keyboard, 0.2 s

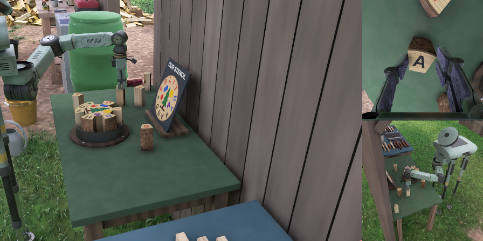R -294 650 1736, 0 100 0, 23 0 -97, 48. Base. Camera 775, 2 44 90, 100 -4 0

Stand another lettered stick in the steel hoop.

> a2 r15 s6 e2 x7
